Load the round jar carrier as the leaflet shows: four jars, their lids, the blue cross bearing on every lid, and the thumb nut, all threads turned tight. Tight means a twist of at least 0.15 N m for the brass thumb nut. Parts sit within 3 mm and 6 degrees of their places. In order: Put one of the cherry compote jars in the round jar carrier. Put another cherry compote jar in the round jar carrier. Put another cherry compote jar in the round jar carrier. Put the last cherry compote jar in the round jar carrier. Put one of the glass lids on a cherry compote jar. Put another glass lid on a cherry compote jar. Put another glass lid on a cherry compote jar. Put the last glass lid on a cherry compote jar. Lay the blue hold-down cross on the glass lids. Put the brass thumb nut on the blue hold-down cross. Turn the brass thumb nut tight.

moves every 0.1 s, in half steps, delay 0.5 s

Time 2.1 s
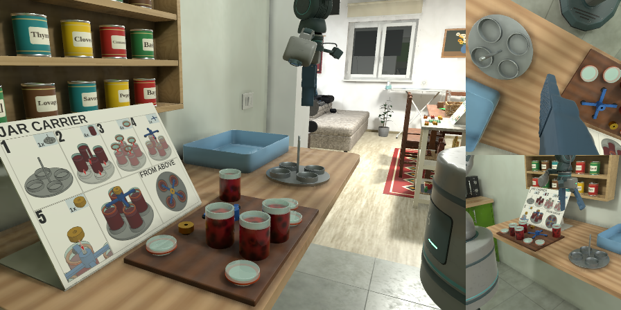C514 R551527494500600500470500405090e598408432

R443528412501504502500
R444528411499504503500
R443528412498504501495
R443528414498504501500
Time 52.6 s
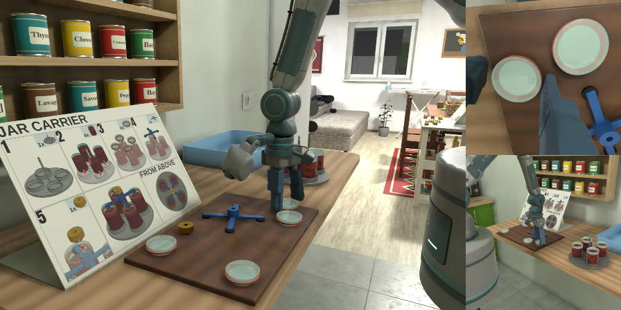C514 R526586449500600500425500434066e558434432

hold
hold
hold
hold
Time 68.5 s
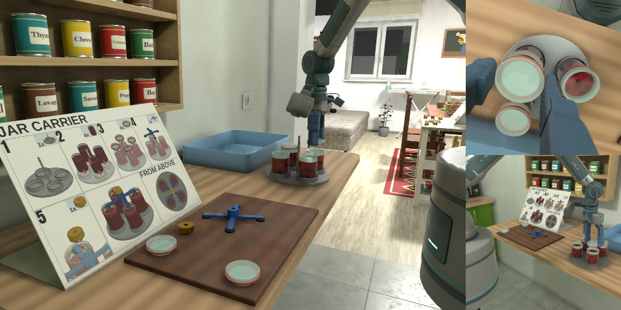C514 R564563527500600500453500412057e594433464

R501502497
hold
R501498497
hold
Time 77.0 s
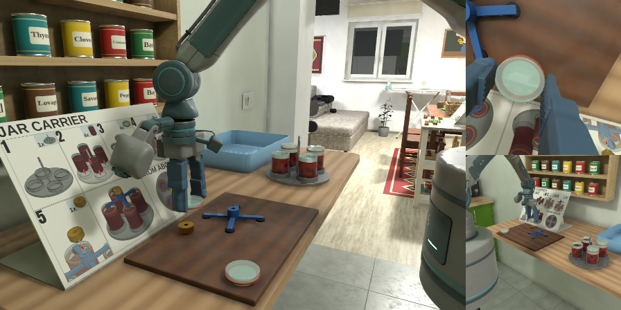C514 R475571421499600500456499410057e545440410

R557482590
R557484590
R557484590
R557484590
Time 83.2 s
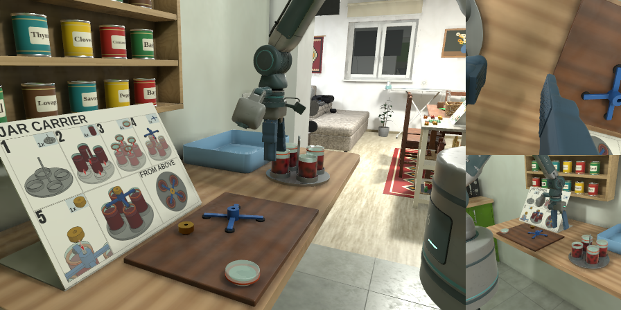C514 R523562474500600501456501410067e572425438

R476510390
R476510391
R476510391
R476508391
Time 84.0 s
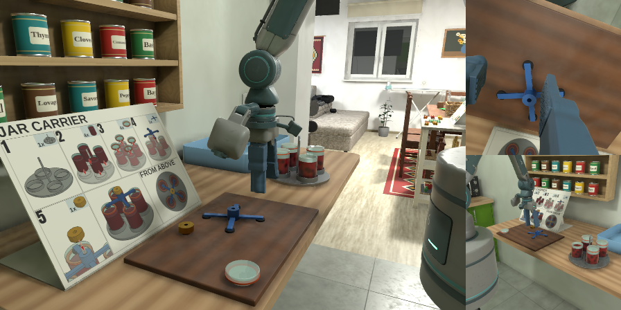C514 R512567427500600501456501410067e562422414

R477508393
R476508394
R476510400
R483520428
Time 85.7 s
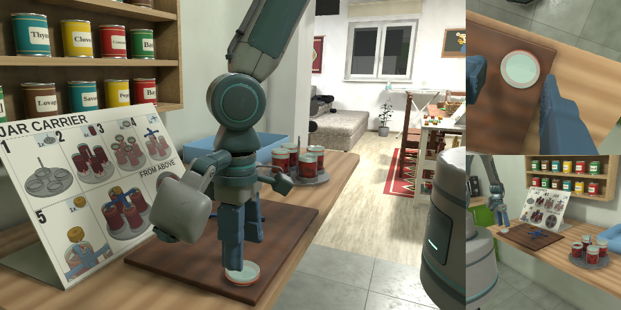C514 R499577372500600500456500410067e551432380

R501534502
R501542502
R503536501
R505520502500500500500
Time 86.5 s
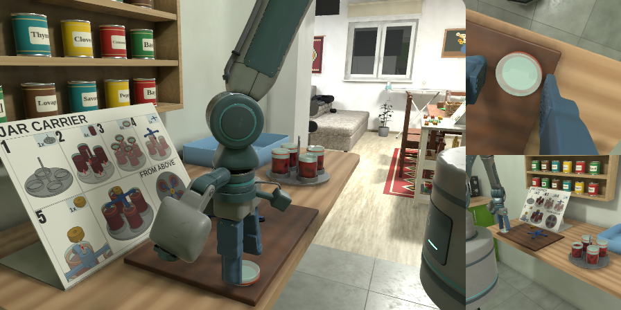C514 R499584373500600500456500410067e547437380

R503496501
hold
hold
hold
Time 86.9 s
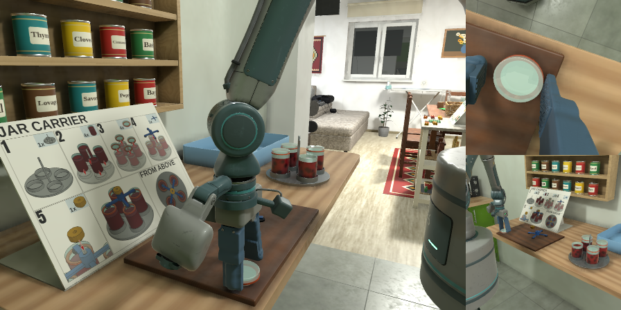C514 R499586373500600500456500410067e546439380

hold
hold
hold
R503496501
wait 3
R506474508
R510452520
R523448551
R535460581
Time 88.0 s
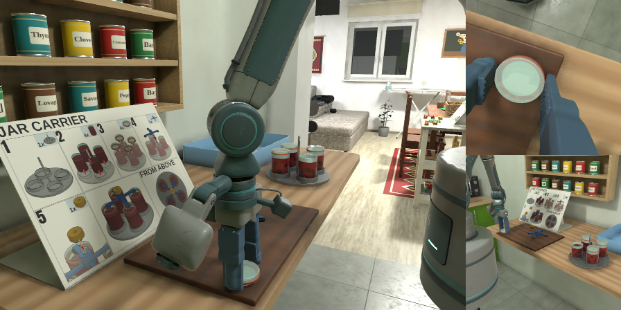C514 R499586373500600500456500410057e546438380

R541472595
R542480600
R543482602
R543482602
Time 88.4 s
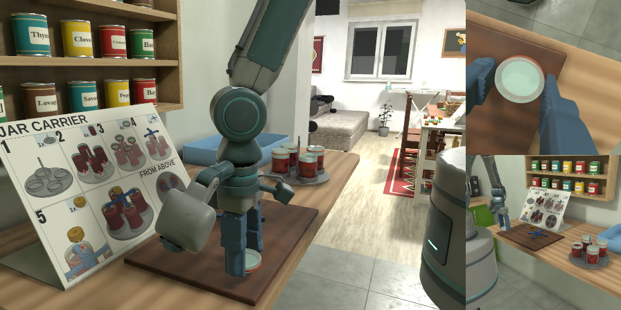C514 R500580376500600500456500410057e548435382

R544482601
R544482601
R542482600
R542482600
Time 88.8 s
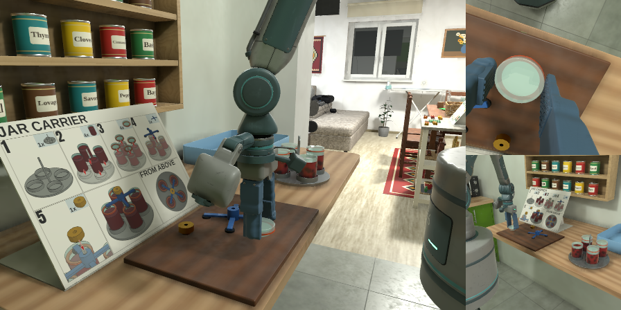C514 R510574399500600499456499410057e556426397

R544482601
R544482601
R542482600
R540482601
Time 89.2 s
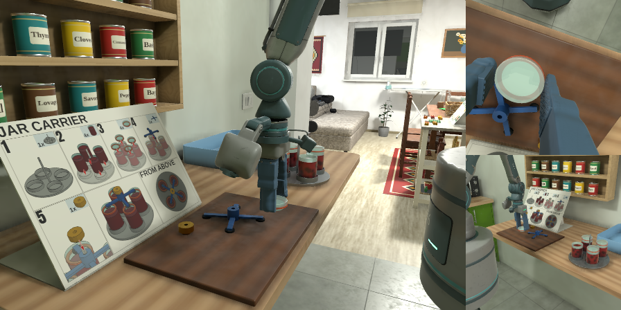C514 R518571418499600500456499410057e560423407

R540480601
R542480600
R542482600
R542482600
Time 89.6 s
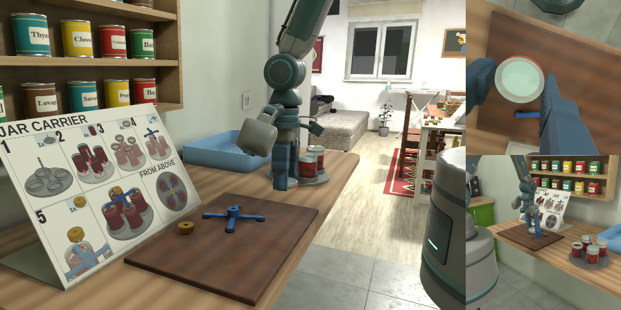C514 R527568440500600500456499410057e568420419

R542482600
R542482600
R541482598
R541482598502500499500
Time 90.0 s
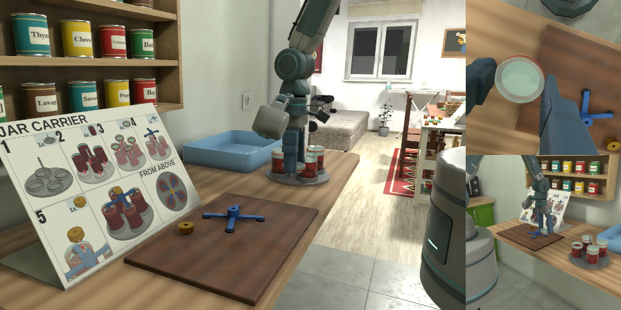C514 R536564462500600500456500410057e575419430

R541482598
R540484592
R530498567
R518512538
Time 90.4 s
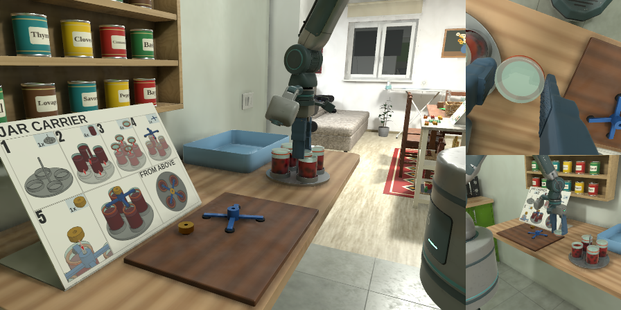C514 R545561484500600500456500410057e583420440

R507510514
hold
hold
R501498497
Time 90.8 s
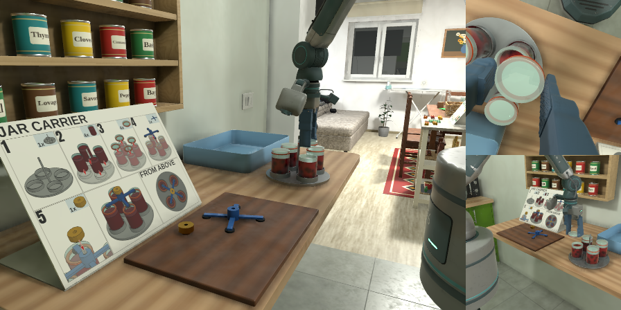C514 R553558504500600500456500410057e589423450

hold
R501504497
R500514496
R500522496
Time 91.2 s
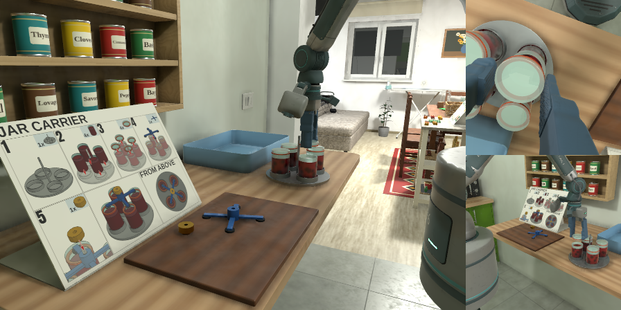C514 R555560508500600500456500410057e589425453

R500526496
R500524496
R500520496
R500514496
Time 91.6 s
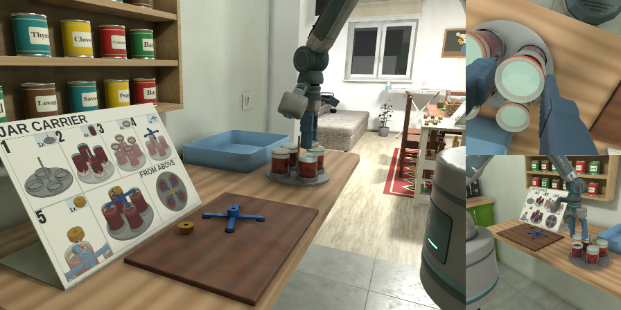C514 R554561508500600500456500410057e589425453

R500508496
R501504497
hold
hold
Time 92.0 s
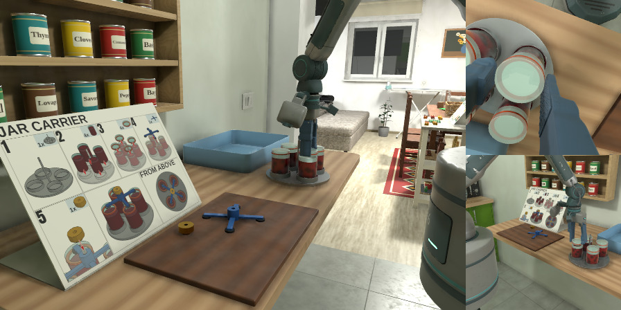C514 R554567507500600500456500410057e587429456

R501496497
hold
hold
hold
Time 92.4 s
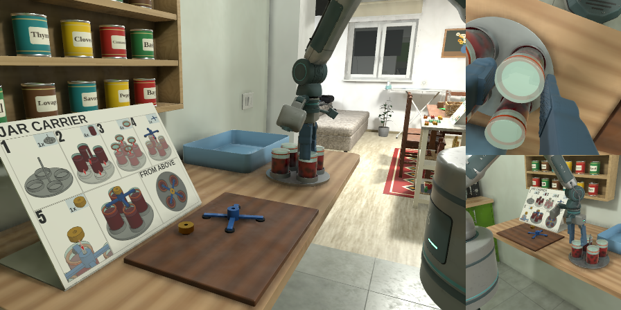C514 R554569507500600501456501410057e586430457

R501498497500500500510
hold
hold
hold
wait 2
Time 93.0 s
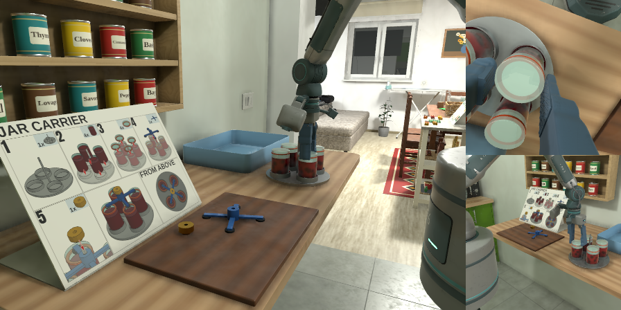C514 R554569507500600500456500410057e586430457

hold
hold
R502496495
hold
R500498496
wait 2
R502492495
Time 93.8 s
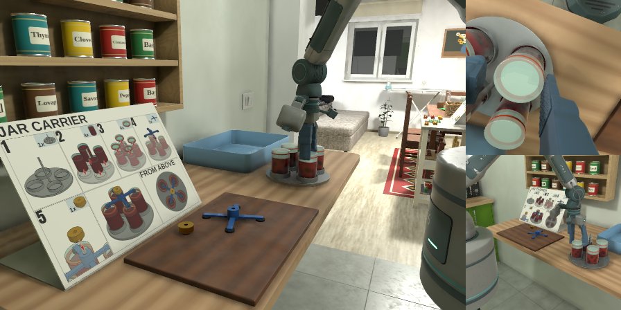C514 R554569507500600500456500410067e586430457

R501486493
R497468490
R491454486500502500496
R474456464500506500500
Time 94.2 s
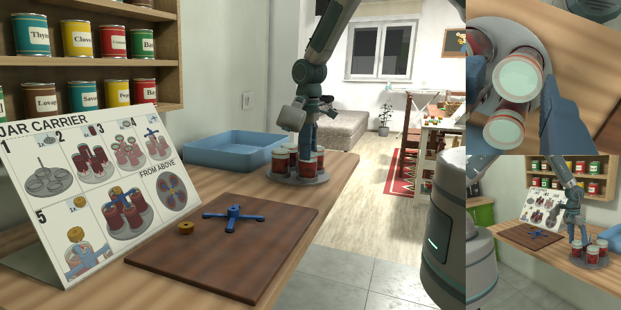C514 R554569507500600500456500410067e586430457

R454470438500510500493
R439490424500512500500
R435504421500514500497
R437512421500514500500
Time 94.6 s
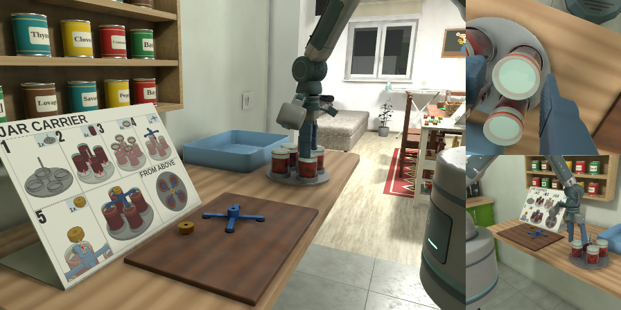C514 R553566506500600500456500410067e587428455

R437512419498514501497
R437512420499514503500
R438512419499514503497
R437512420498514501500
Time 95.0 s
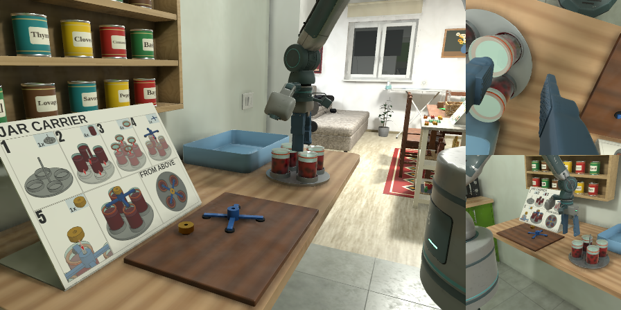C514 R544560495500600501450501413060e583423446

R436512420498514501497
R437512420500514500500
R437512420501512502497
R436512420500512503500
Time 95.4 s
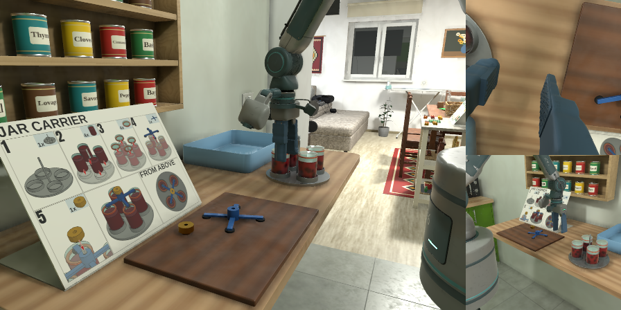C514 R530563478500600500441501419054e574424439

R437512419499514501497
R437512422499514501500
R442514425499512501500
R459522447499508501500
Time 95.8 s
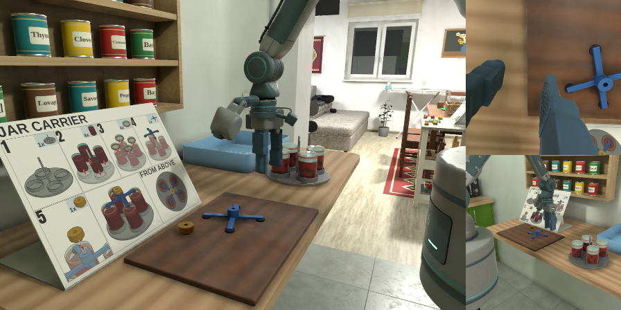C514 R516566461501600500433501426048e565426430

R479526472499504502500
R495518490499502502500
hold
R503498500
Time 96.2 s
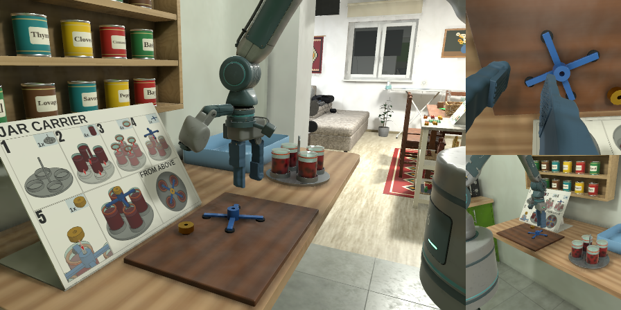C514 R502570444501600500425501433042e557431421

hold
R502498501
hold
R502498501
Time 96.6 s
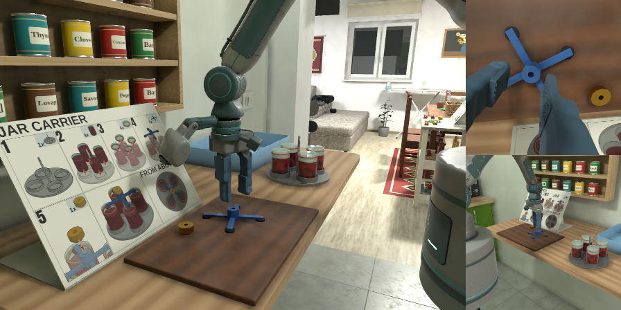C514 R495575436501600500423500437042e551435418

R503498503
hold
R502498501
hold
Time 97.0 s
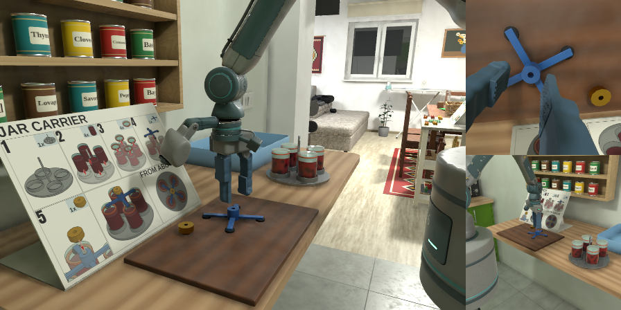C514 R495575436500600500423500437042e551435418

hold
R503516500
R503536500
R503544500
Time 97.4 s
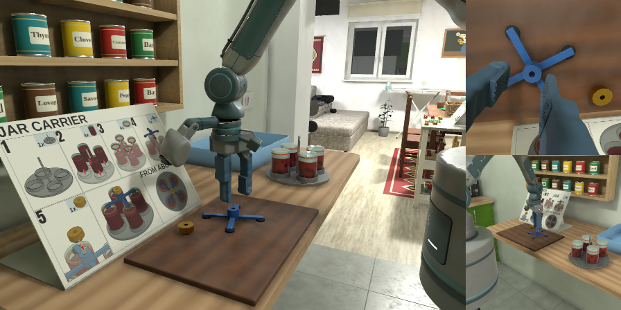C514 R495575437500600500423500437042e551435418

R503538500
R504522501
R506506502
hold
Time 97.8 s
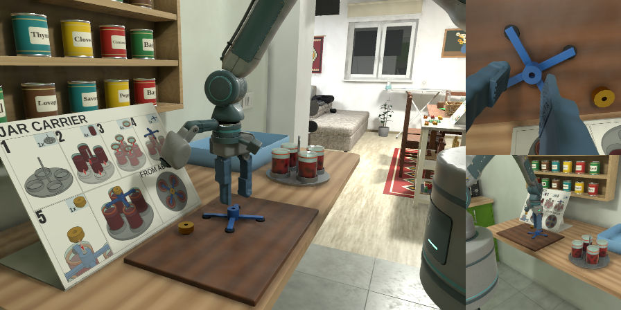C514 R496577437500600500423500437042e551436419

hold
hold
R503498500500500500472
hold
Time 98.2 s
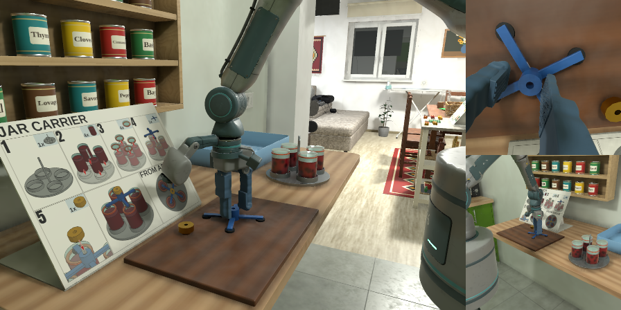C514 R496585437500600500423500437042e547442420

hold
hold
hold
hold
hold
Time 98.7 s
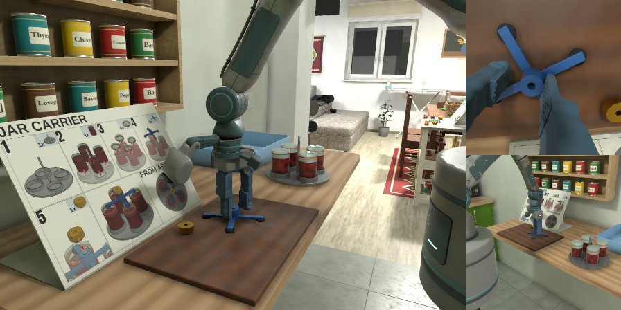C514 R496585437500600500423500437042e547441420

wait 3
R503496497
hold
hold
R501498498
hold
R503494500
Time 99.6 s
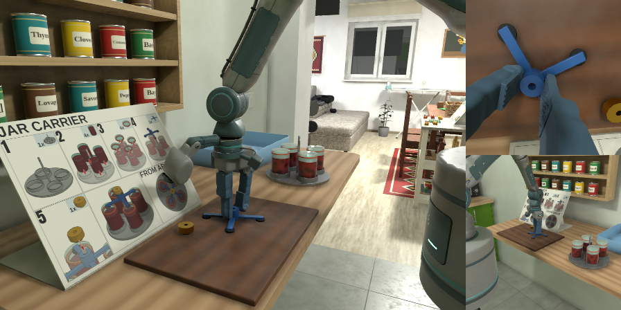C514 R496585437500600500423500437027e547441420

R505472504
R511450515
R528442541500494500500
R543446567500490500500
R553452582500488500500
R555458586500488500500
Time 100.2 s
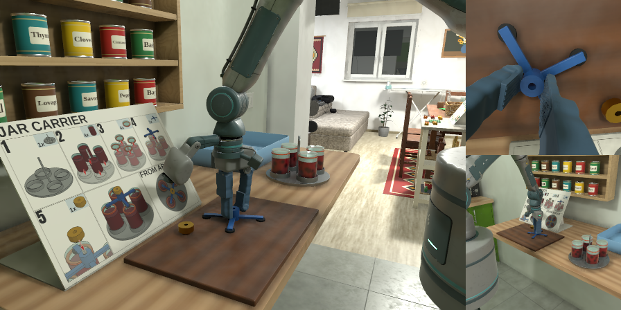C514 R496584437500600500423500437027e547441420

R557462586501488499500
R556462586501488499500
R556462585501488499500
R555462585501488499500
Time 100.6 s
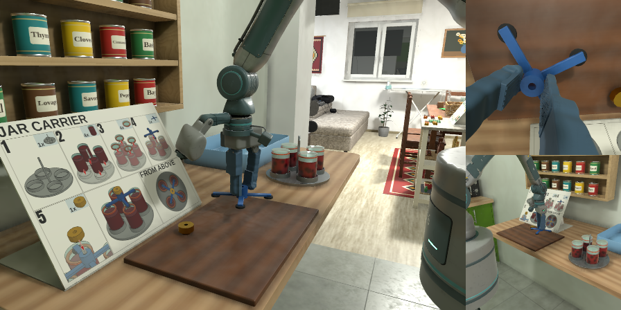C514 R503573448500600500426499433027e555433423

R555462585501488499500
R554460585502488499500
R555460584502488499500
R555462584502488499500
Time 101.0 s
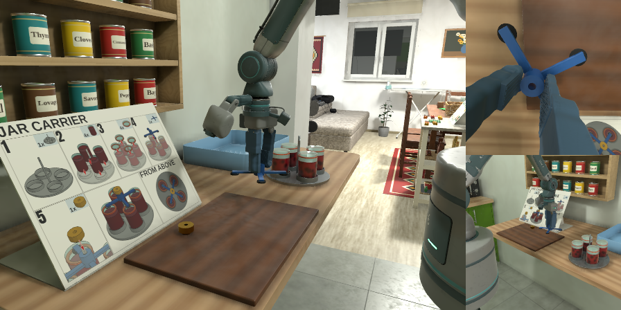C514 R515565467499600499433499426027e565428432

R554462584502488499500
R554462584500488500500
R555460583500488500500
R555460583502490499500
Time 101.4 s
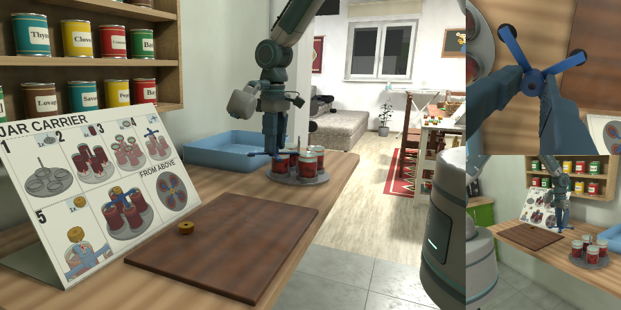C514 R527557486500600500440499420027e575424440

R555462584502490499500
R552466578502488499500
R541484557502492499500
R524502533502496499500
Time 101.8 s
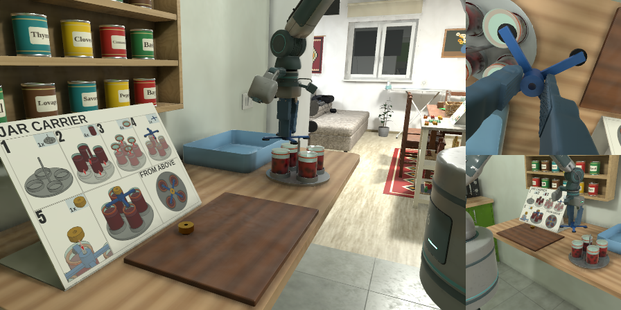C514 R538549505499600499448499415027e583424447

R508506512
R503500501
hold
hold
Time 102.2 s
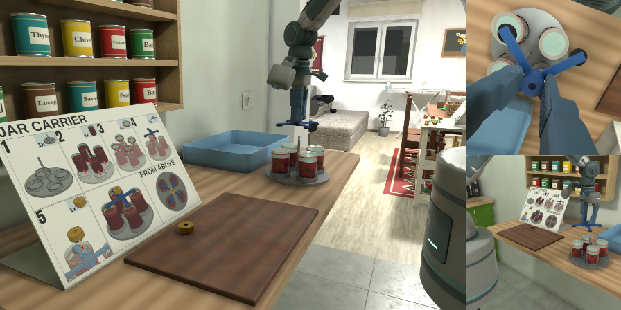C514 R550542523499600499455499411027e590425454

hold
hold
hold
R500496496
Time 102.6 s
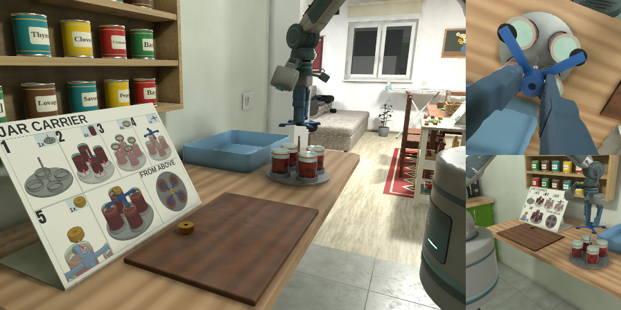C514 R551544525500600500456500410027e591427456

hold
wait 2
R502514499
R502530499
R501534497
